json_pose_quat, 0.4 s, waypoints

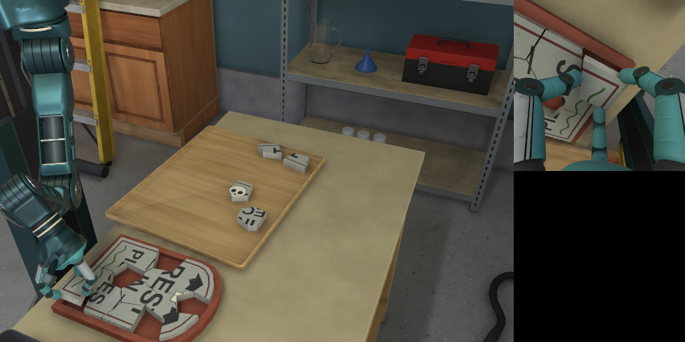R 369 -342 62, 0 0 -100, -100 -1 0, 55, tips 0 -33 152, 32 19 152, -33 19 152. Base. Camera 1062 -829 899, -36 72 -59, 90 44 -2
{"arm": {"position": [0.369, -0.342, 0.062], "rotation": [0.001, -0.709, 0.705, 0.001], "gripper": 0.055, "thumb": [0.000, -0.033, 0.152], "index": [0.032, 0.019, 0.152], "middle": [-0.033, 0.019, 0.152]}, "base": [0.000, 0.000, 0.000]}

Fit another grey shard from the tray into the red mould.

{"arm": {"position": [0.373, -0.343, 0.061], "rotation": [0.000, -0.712, 0.702, 0.002], "gripper": 0.040, "thumb": [0.000, -0.027, 0.150], "index": [0.015, 0.014, 0.147], "middle": [-0.016, 0.014, 0.147]}}
